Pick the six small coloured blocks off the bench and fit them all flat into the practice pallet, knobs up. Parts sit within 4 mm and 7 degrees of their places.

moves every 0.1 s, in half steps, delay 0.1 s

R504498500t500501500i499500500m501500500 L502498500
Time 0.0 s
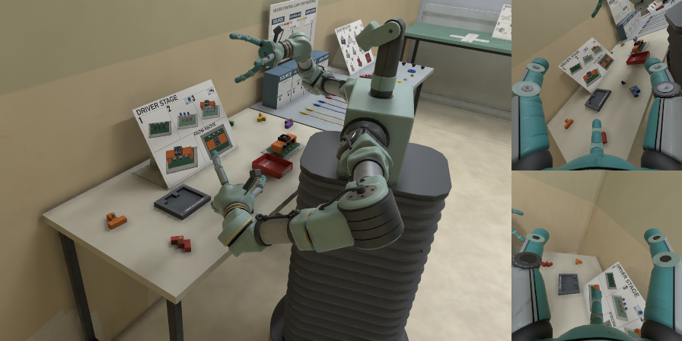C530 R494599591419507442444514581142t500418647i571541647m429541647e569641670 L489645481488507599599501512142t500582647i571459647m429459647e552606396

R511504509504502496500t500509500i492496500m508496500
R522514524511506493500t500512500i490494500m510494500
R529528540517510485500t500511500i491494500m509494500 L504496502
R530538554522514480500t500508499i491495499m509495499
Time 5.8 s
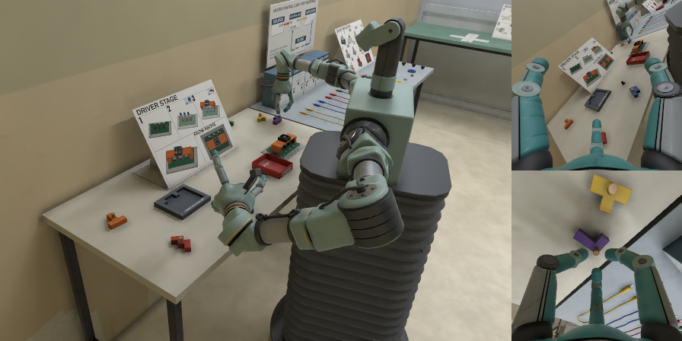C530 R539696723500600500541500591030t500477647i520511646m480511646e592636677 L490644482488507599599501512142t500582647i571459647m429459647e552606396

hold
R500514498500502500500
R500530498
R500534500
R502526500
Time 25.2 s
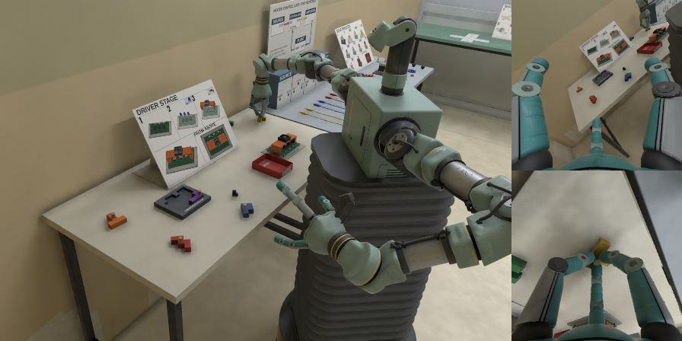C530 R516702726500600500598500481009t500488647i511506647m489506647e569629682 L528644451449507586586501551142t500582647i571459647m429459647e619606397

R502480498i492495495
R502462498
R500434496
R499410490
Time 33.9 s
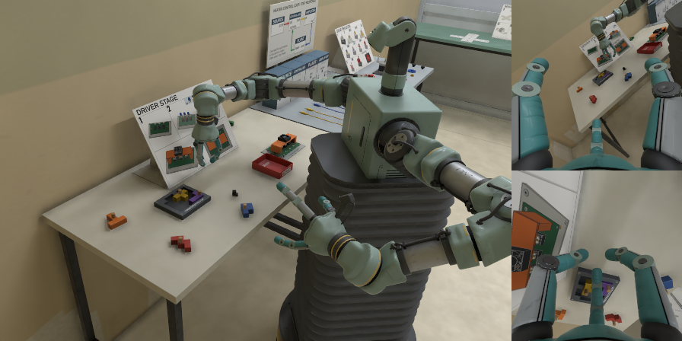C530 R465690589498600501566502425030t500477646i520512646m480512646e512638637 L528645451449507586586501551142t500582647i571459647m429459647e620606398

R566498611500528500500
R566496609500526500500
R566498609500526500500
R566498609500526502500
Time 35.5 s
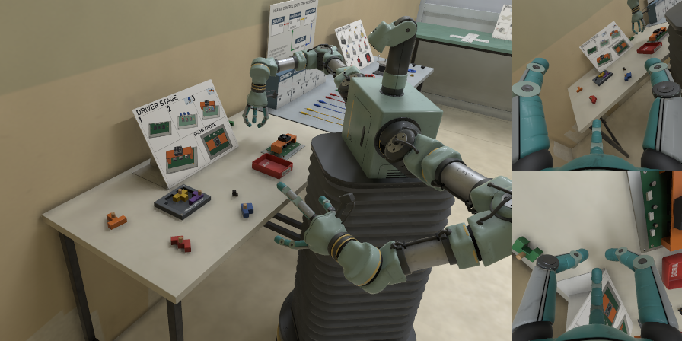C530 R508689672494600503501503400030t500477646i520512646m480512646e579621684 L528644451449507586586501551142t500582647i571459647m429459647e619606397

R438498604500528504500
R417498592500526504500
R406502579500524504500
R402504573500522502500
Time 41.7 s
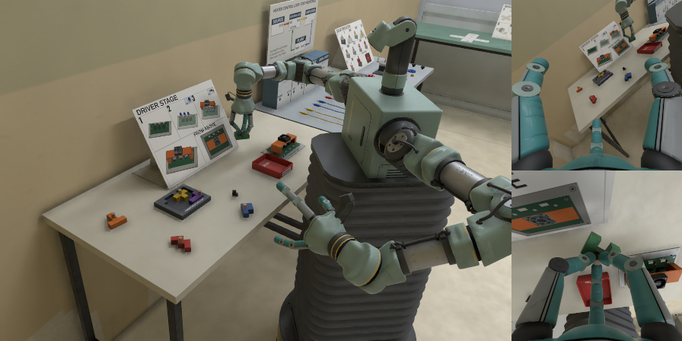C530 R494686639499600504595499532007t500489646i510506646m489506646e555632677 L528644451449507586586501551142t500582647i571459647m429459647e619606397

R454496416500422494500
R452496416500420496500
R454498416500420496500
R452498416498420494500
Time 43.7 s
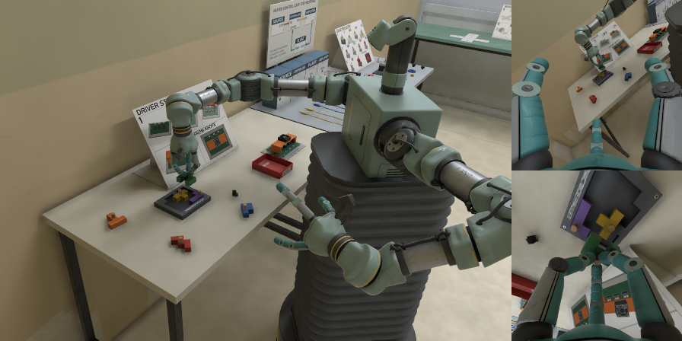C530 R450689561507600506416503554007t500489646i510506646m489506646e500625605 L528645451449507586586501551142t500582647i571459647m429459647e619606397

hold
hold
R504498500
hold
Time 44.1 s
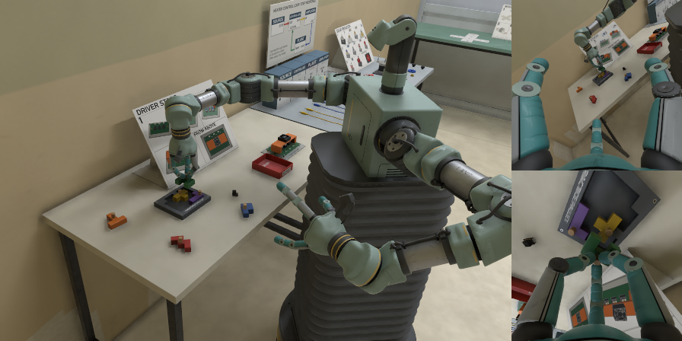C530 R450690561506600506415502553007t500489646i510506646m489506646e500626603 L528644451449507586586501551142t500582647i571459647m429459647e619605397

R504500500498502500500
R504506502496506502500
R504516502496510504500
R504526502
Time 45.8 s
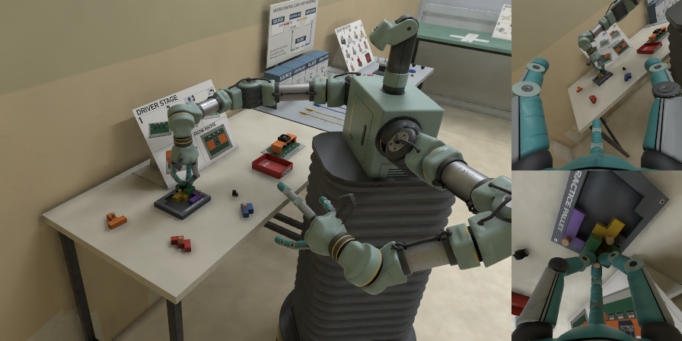C530 R450697560504600503418502557007t500490645i509506645m488506646e501632604 L528644451449507586586501551142t500582647i571459647m429459647e619606397

R504492502506496496500
R504484500506498496500
R504484500504498498500
hold
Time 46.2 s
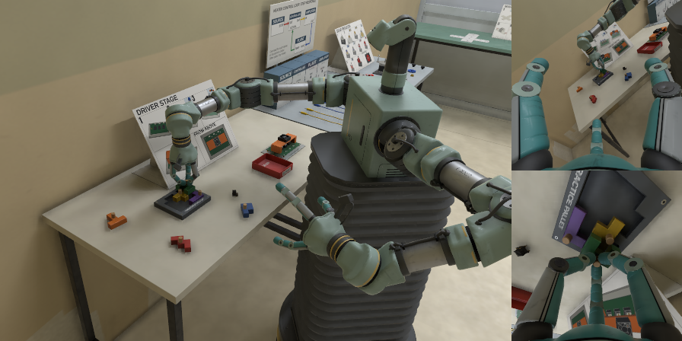C530 R450696560506600506417502556007t500489646i510506646m489506646e500630602 L527645451449507586586501551142t500582647i571459647m429459647e619606397

hold
hold
R502496502
R502496502
hold
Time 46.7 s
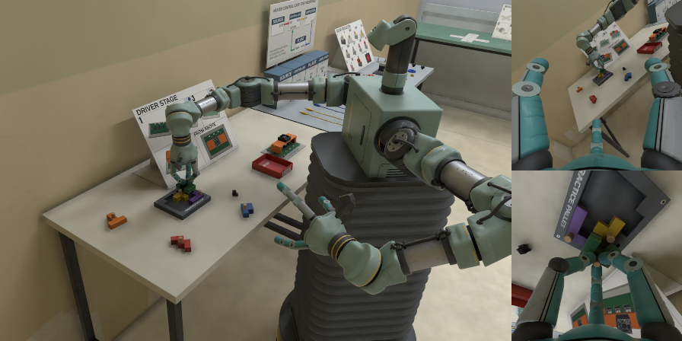C530 R450695560507600507417502555007t500489646i510506646m489506646e500630602 L528644451449507586586501551142t500582647i571459647m429459647e619605397

R504496504
R504496506
hold
hold
hold
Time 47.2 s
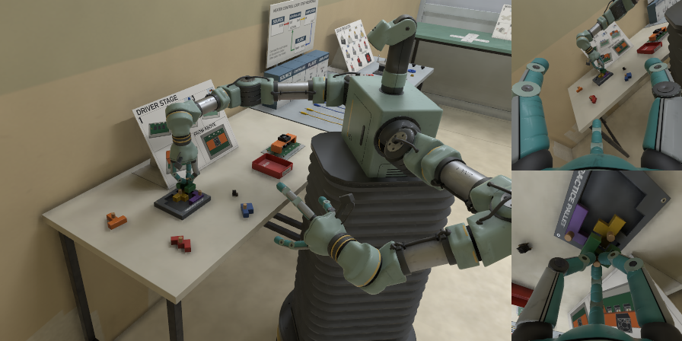C530 R450695561506600507417502555007t500489646i510506646m489506646e500629602 L528644451449507586586501551142t500582647i571459647m429459647e619605397

R504500502496500502500
R504502504494500504500
R504504506494502504500
R502506506
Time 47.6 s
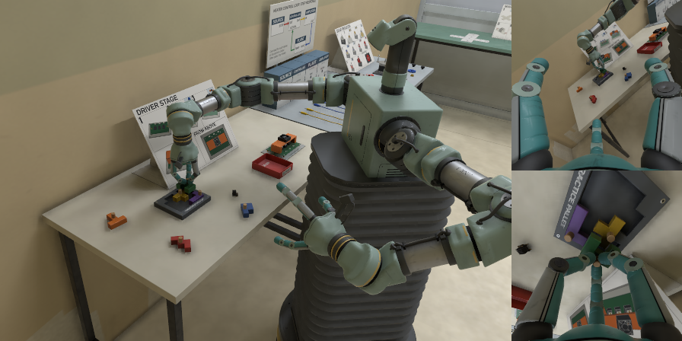C530 R450695561505600504417502555007t500489646i510506646m489506646e501630604 L528645451449507586586501551142t500582647i571459647m429459647e619605397

R502508502m507496497
R502508500
R502508498
R500506498
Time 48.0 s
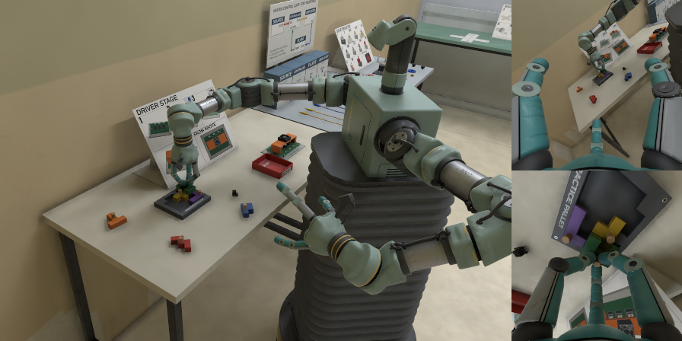C530 R450697561505600503417502556007t500489646i509506646m488506646e501631605 L528645451449507586586501551142t500582647i571459647m429459647e619605397

R500508500
R502510502
R504514502
R504514502
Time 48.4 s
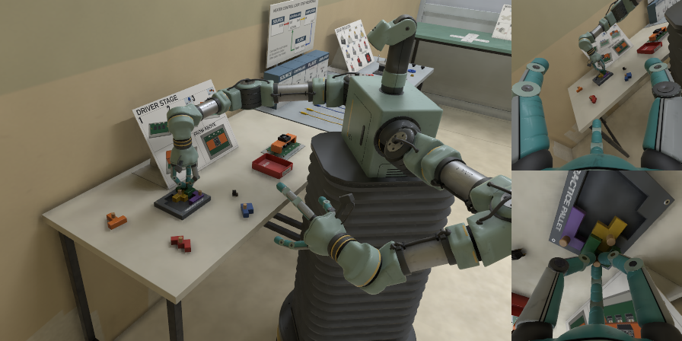C530 R450699561505600503417502556007t500489646i509506646m488506646e501633604 L528645451449507586586501551142t500582647i571459647m429459647e619605397

R502510502
R502504502
hold
hold
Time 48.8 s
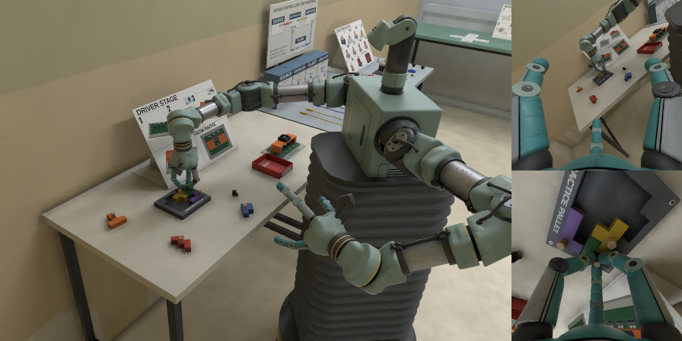C530 R450701561505600503417502556007t500489646i510506646m488506646e501634604 L528645451449507586586501551142t500582647i571459647m429459647e619605397

Rt500503498i496498498m503498498
R502494502t500499500i499500500m501500500
R502492502t500498500i501501500m499501500
R502490502t500497500i503501500m498501500
R504484502t500497500i504502500m497502500
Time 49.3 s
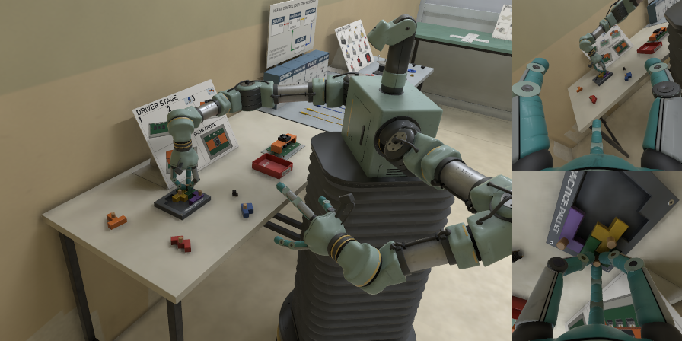C530 R450701561505600503417502556010t500487646i511507646m487507647e501634604 L528645451449507586586501551142t500582647i571459647m429459647e619605397

R506474502t500492500i507504500m493504500
R521458494498498500500t500491500i507504500e499484512
R541448483498494500500e500484520
R568452471498488502500i504502501
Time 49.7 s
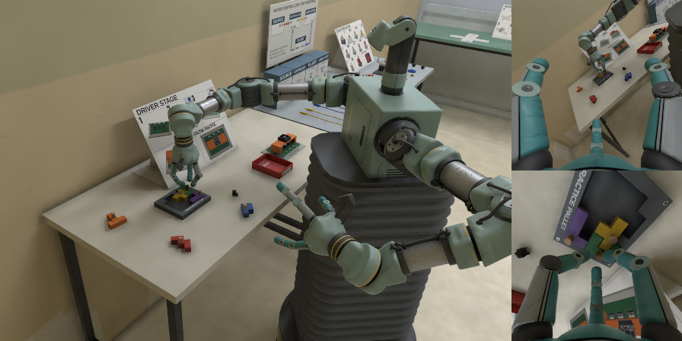C530 R453695559505600503416502555027t500478646i518511646m481511647e501631607 L528645451449507586586501551142t500582647i571459647m429459647e620606398

R587464463498484502500m499501500
R600482457498480502500
R602492456498478502500
R602496454498478502500
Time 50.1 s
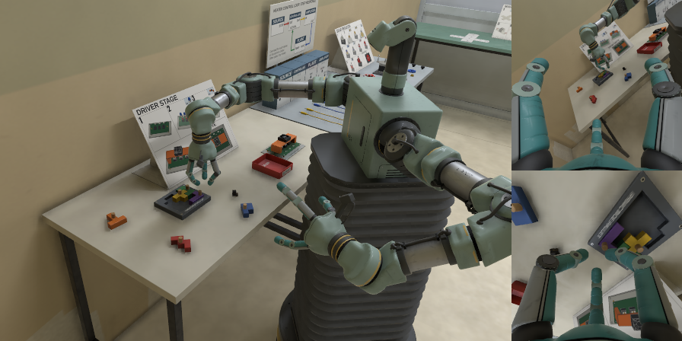C530 R467690553503600502411501546030t500477646i520512647m480511647e502630612 L528644451449507586586501551142t500582647i571459647m429459647e620606397

R602498456498478502500
R602502456496480500500e499520488
R602506456496480500500e499526484
R593512459498482500500
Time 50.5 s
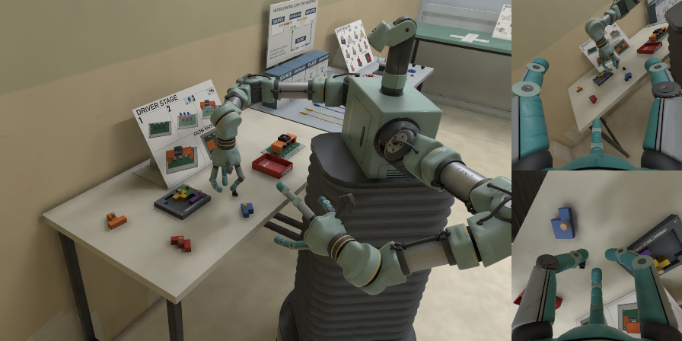C530 R486690544501600501406501533030t500477646i520512647m480511647e502631612 L528645451449507586586501551142t500582647i571459647m429459647e620606397

R577518466498484502500
R554524478
R531524488
R514514495500498500500
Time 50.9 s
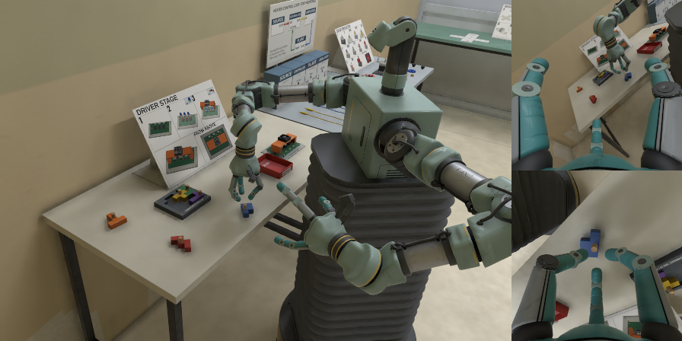C530 R499694538500600500403500525030t500477646i520512647m480511647e502636609 L528645451449507586586501551142t500582647i571459647m429459647e620606397

R506506500
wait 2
R502498502
hold
R500500502
hold
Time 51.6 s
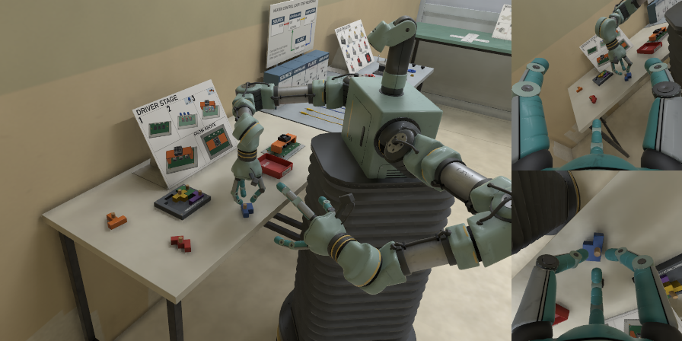C530 R500696537500600500403500524030t500477646i520512647m480511647e502637608 L528645451449507586586501551142t500582647i571459647m429459647e620606397

hold
hold
R502514502
R502530502
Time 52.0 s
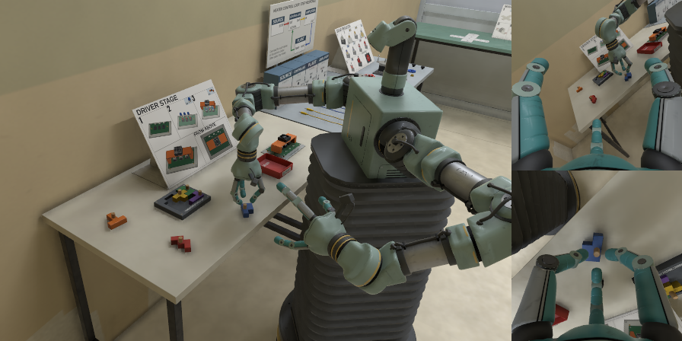C530 R500696537500600500403500524030t500477646i520512647m480511647e502637608 L528645451449507586586501551142t500582647i571459647m429459647e620606397

R502534502
R502524502
R502512502
hold
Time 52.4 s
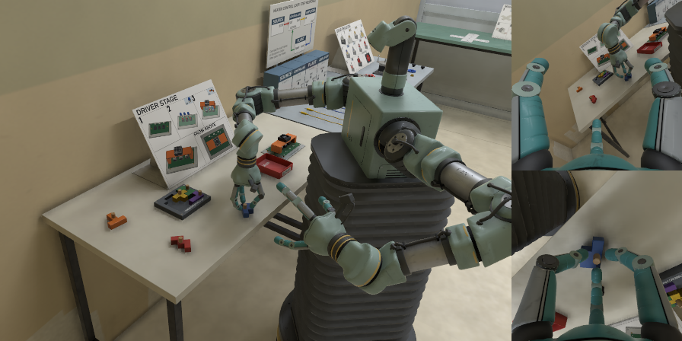C530 R500702537500600500403500524030t500477646i520512647m480511647e502641608 L528645451449507586586501551142t500582647i571459647m429459647e620606397

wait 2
Rt500507501i492495500m508496500
Rt500511501i490494500m510494500
Rt500509500i493496500m507496500
Rt500505498i494496497m506496497
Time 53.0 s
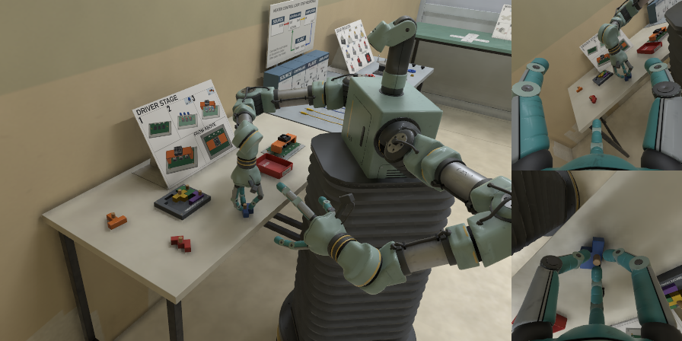C530 R500702538500600500403500524019t500483647i515509647m485509647e503641608 L528645451449507586586501551142t500582647i571459647m429459647e620606397

Rt500503500i497498500m503498500
Rt500504499i495497498m504497498
Rt500507497i492496496m508496496
Ri491495495
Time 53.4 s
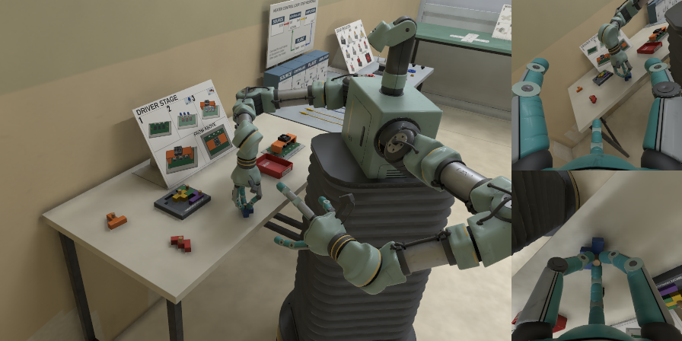C530 R500702538500600500403500524009t500488647i511506647m489506647e503641608 L528645451449507586586501551142t500582647i571459647m429459647e620606397

R502488502i493496496
R502472502i493496496m507496496
R496452502498506500500i492496496
R484434503500518500500e494470498
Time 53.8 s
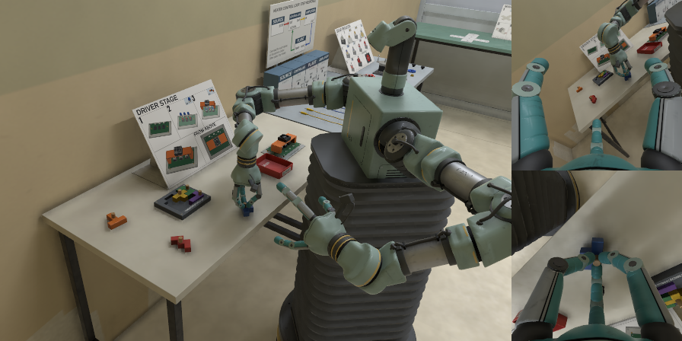C530 R500701538500600500403500524007t500488646i510506646m490506646e502640608 L528645451449507586586501551142t500582647i571459647m429459647e620606397

R468436504500538500500e494472494
R456450505500558500500e496482494
R450468504500572500500e498494494
R448480504500576500500
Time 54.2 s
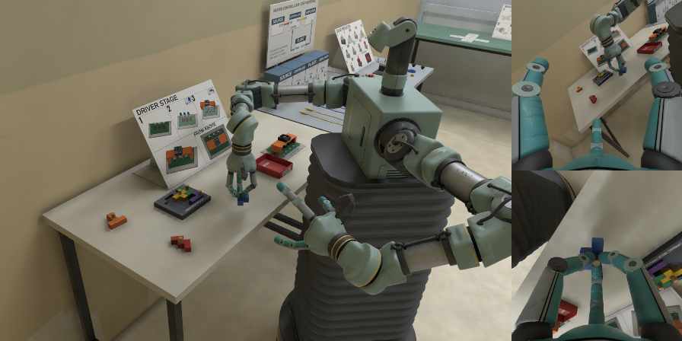C530 R495690538500600500410500544007t500488646i510506646m490506646e501635608 L528645451449507586586501551142t500582647i571459647m429459647e620606398

R446488504500578500500
R445492506500578500500
R445492506500578500500
R445494506500576502500
